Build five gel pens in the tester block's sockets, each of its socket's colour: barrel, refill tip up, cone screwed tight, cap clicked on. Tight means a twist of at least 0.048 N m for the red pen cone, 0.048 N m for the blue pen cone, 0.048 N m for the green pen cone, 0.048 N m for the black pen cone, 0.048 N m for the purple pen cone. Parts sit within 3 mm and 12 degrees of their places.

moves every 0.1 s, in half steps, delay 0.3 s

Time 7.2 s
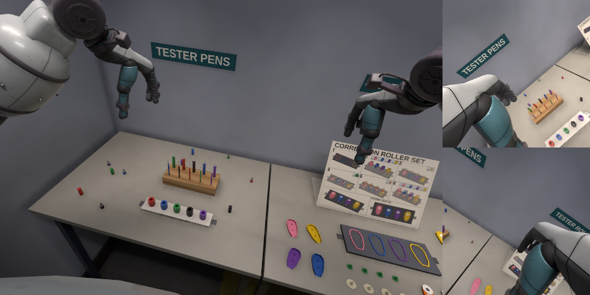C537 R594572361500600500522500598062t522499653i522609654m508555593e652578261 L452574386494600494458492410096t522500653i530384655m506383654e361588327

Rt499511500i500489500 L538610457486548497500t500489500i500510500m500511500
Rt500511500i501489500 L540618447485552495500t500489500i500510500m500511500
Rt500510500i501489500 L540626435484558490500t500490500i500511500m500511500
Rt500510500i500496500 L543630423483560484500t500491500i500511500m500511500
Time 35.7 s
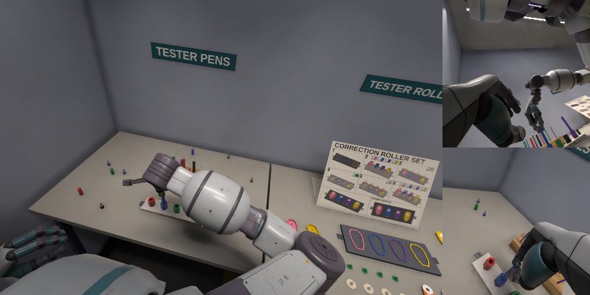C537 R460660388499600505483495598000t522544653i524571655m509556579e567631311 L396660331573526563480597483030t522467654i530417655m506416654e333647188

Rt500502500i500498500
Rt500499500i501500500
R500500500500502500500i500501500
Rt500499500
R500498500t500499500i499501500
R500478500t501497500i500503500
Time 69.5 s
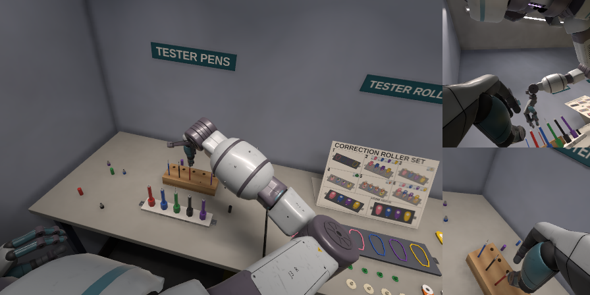C537 R482652422498600508477492597009t522538653i523578655m508555593e571620314 L396660331573526563480597483030t522467654i530417655m506416654e333647188

hold
hold
hold
Rt500502500
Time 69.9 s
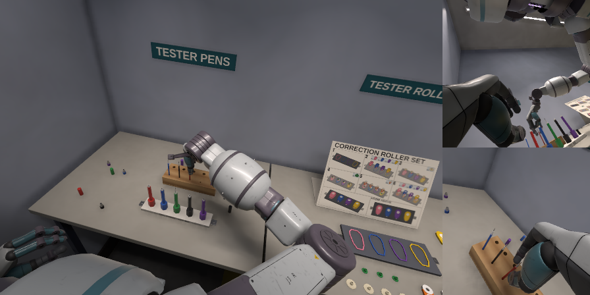C537 R482659422498600508478491597009t522538653i523578655m508555593e571623312 L396659331573526563480597483030t522467654i530417655m506416654e333647188

Rt499505500i500496501
hold
Rt500505500i501495500
Rt500505500i501494500
Rt500505500i501493500
Rt500505500i501494500
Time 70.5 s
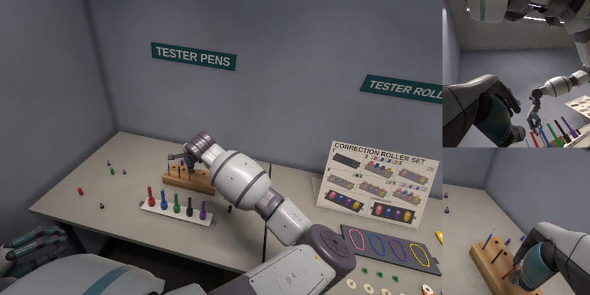C537 R482659422498600508478491597003t521542653i524575656m508555593e571623312 L396660331573526563480597483030t522467654i530417655m506416654e333647188

Rt500505500i501494500
Rt500503499i500495499m500500499
Rt501503498i501494498m501499497
R500498500m501499496
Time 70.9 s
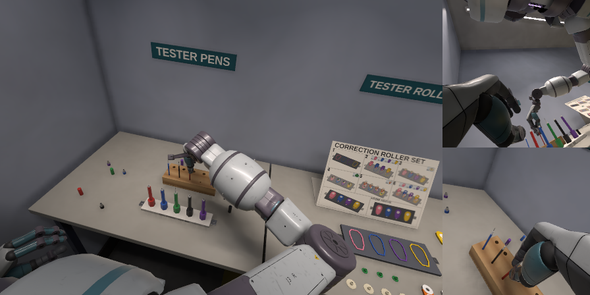C537 R482659422498600508478491597000t521547654i525570656m508555593e571623312 L396660331573526563480597483030t522467654i530417655m506416654e333647188

R500478500i500498499m500500496
R500452500m500500496
R498420500
R495400497e503454523
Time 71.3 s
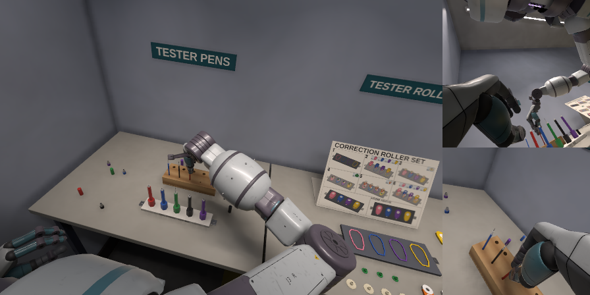C537 R482658422498600508478491597000t521544654i525565655m509554590e571623312 L396660331573526563480597483030t522467654i530417655m506416654e333647188

R479394483e500450529
R461400469e495458532
R440422453e487472534
R427440440e480480537
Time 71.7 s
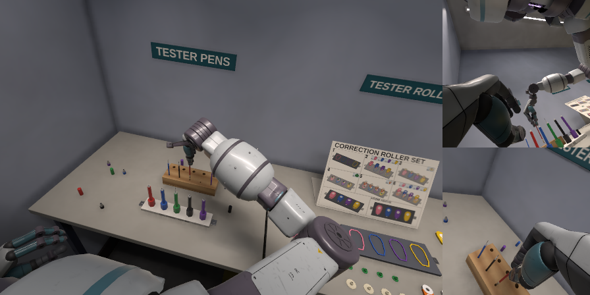C537 R481640421498600509478491597000t521543654i525565655m509554586e572614317 L396659331573526563480597483030t522467654i530417655m506416654e333647188

R418454432e473486539
R417462430e466490544
R417464430e462488547
R422474435e460490547
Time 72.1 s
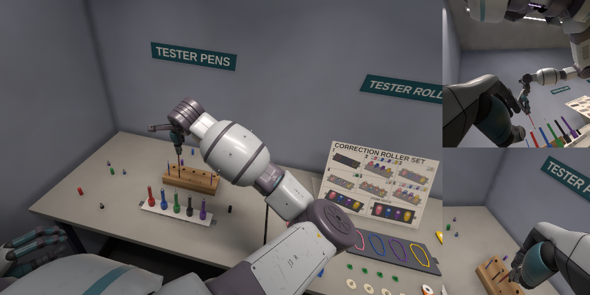C537 R467624410498600509478491597000t521543654i525565655m509554586e568609324 L396660331573526563480597483030t522467654i530417655m506416654e333647188

R437498448e466502536
R456528464e476518517
R479542481e489526502
R495540495e500524492
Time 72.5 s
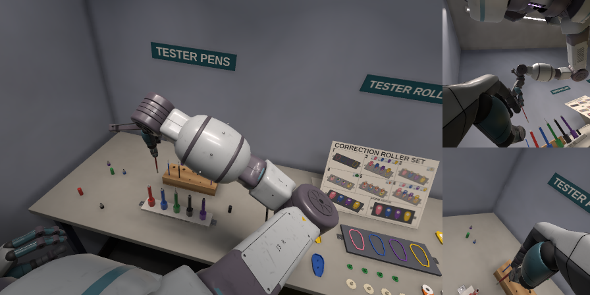C537 R450618395498600509478491597000t521543654i525565655m509554586e560608334 L396659331573526563480597483030t522467654i530417655m506416654e333647188

R500526500e502518492
R500508500e503504496
hold
hold
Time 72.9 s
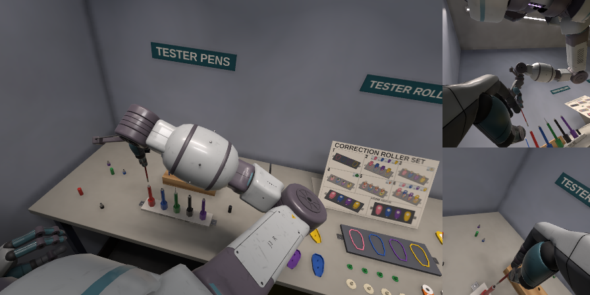C537 R446626391498600508478491597000t521543654i525565655m509554586e558613333 L396660331573526563480597483030t522467654i530417655m506416654e333647188

R500504498
R502506498
R502508498
R500510500
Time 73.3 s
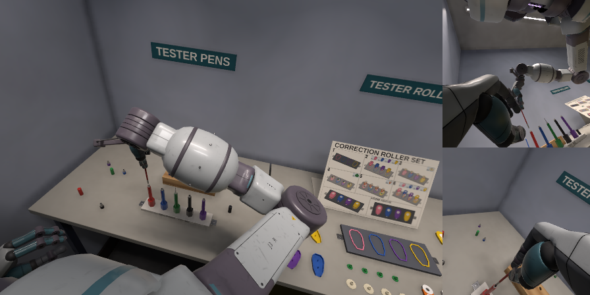C537 R446626391498600508477491597000t521543654i525565655m509554586e558613333 L396660331573526563480597483030t522467654i530417655m506416654e333647188

R500512500
R500510500
R500506500
hold
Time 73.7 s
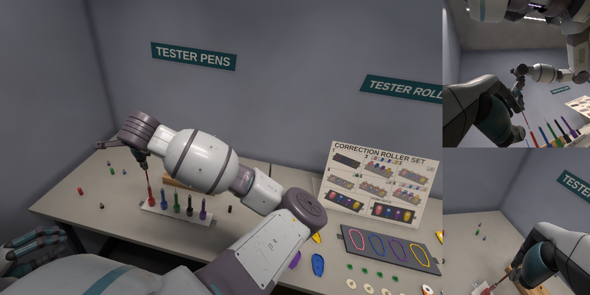C537 R446628391498600508477491597000t521543654i525565655m509554586e559614332 L396660331573526563480597483030t522467654i530417655m506416654e333647188

hold
hold
R499516504498500502500
R500534508496500501500
R501554506496500501500
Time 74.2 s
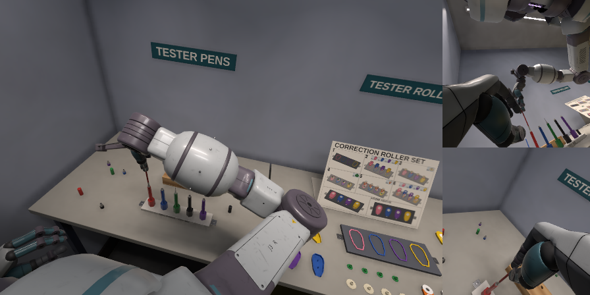C537 R446629391498600508477491597000t521543654i525565655m509554586e559615332 L396660331573526563480597483030t522467654i530417655m506416654e333647188

R502566502
R500574498e505534475
R500570498500500500500e505530477
R500556500e502524480
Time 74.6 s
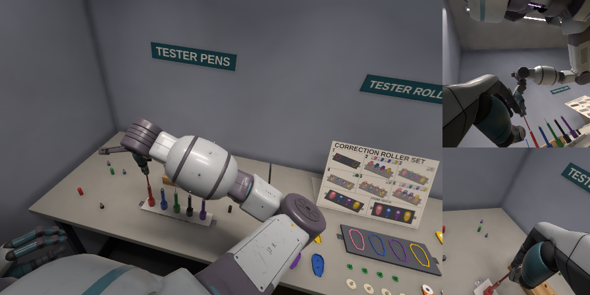C537 R446638392497600506478494597000t521543654i525565655m509554586e559621329 L396660331573526563480597483030t522467654i530417655m506416654e333647188

R500540500e501518486
R500520500
hold
hold
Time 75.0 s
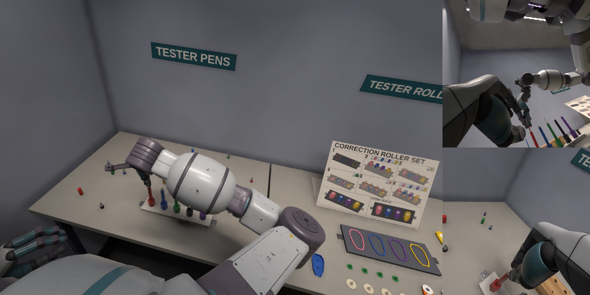C537 R446652392497600505477494597000t521543654i525565655m509554586e559626325 L396659331573526563480597483030t522467654i530417655m506416654e333647188

hold
Rt501506499i500501500m500500499
Rt500502499
Rt500499500m500500501
Rm500500501
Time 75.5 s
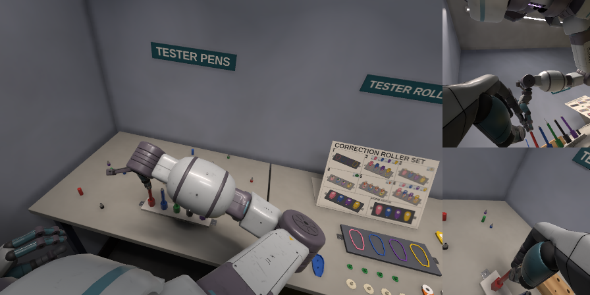C537 R446653392497600505478494597000t521543654i525565655m509554586e560626324 L396660331573526563480597483030t522467654i530417655m506416654e333647188

Ri499503501
R500496500t501500500
R500478500t501498500i499506502
R501454506t501495499i499509500m500500502
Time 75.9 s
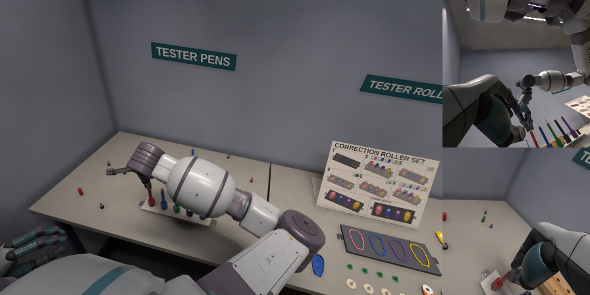C537 R446653392497600505478494597000t521540654i525563655m509554587e560626324 L396660331573526563480597483030t522467654i530417655m506416654e333647188

R507432526t500493499i498512500m500500504
R515422546t500494499i499511499m500500505
R523428568500500500500t500497500i499506499e500450529
R528440583502500500500t500501500m500500502e499454526
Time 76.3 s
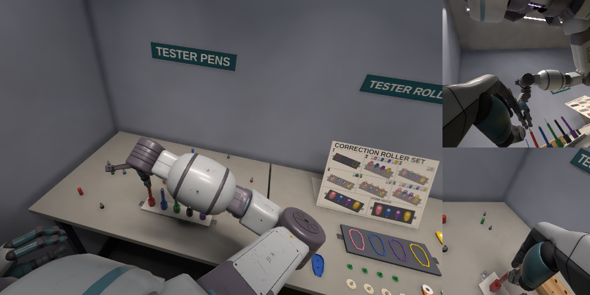C537 R446646393497600506478494597004t521538654i524570656m509554588e559622327 L396659331573526563480597483030t522467654i530417655m506416654e333647188

R530454592e494466521
R530470592504500499500t500503500m500500501e490476518
R526502581t500503500
R520538563
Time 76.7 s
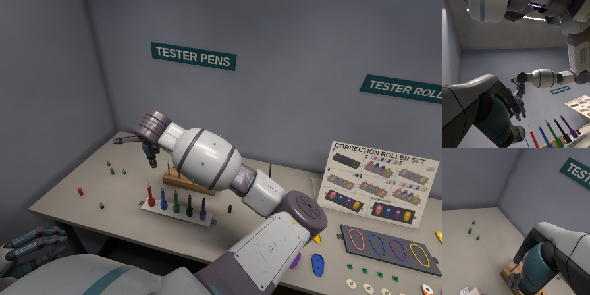C537 R452632409497600506478494597012t521534653i523578655m509554592e558613333 L396660331573526563480597483030t522467654i530417655m506416654e333647188

R513572544
R509598524
R504606509e501548476
R500594500e501540476
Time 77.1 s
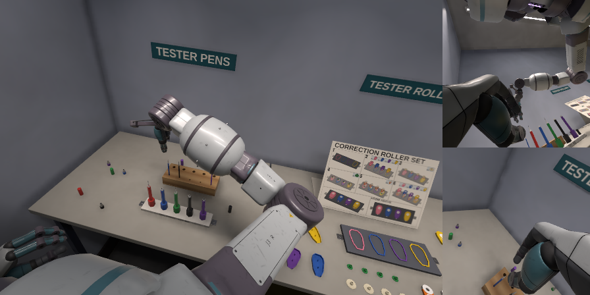C537 R457634425498600507477493597008t521537653i523579655m509554593e556615334 L396660331573526563480597483030t522467654i530417655m506416654e333647188

R499570496e500532482
R498546498
R500524498
R500506500502500500500
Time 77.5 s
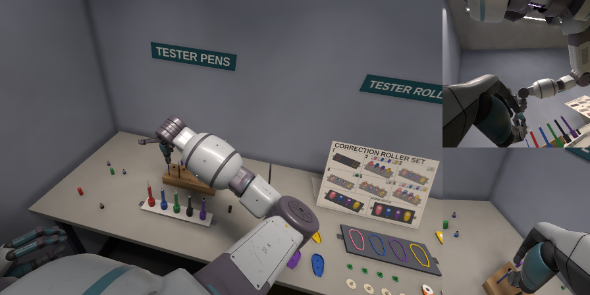C537 R457655428498600507478492597008t521538653i523579655m509554593e556623330 L396659331573526563480597483030t522467654i530417655m506416654e333647188

hold
hold
Rt500501500i500499500
Rt500504500i501496500
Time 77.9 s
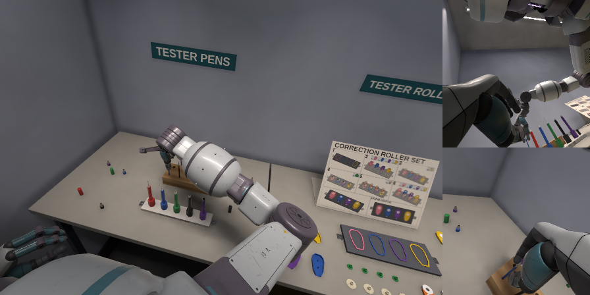C537 R457659427498600508478491597008t521538653i523579655m509554593e556625329 L396659331573526563480597483030t522467654i530417655m506416654e333647188

Rt500504500
Rt500504500i501496500
Rt500504500i500496500
Rt500504500i500496500
Rt500504500i500496500
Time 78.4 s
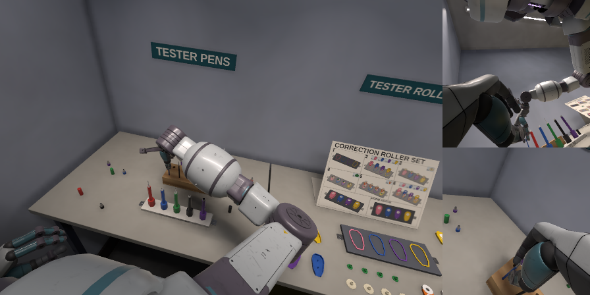C537 R457659427498600508478491597003t522541653i524575655m509554593e556625329 L396660331573526563480597483030t522467654i530417655m506416654e333647188

Rt500504500i501496500
Rt500504500i501496500
Rt500501500i500499500
Rt500503499i500497499m500500498
